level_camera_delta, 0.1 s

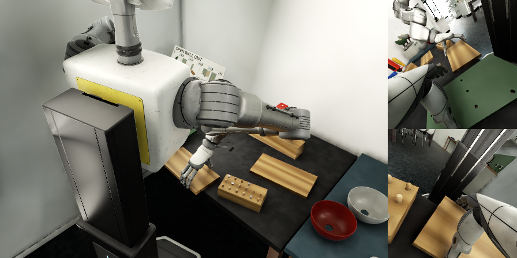R 30 979 915, -1 100 -2, -76 -2 -65, 104, tips 7 -28 125, 25 129 124, 7 129 125, -11 130 120. L -123 936 1212, 1 100 -2, -70 3 71, 104, tips 6 37 116, 25 -138 116, 6 -139 116, -11 -139 112. Base. Camera 1736, 0 61 79, 100 0 0

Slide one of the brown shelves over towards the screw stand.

R493501491499494501500t498507503i499495502m500497501r500499500 L500500500500500500500t500500500i500500500m500500500r500499500 B500500500
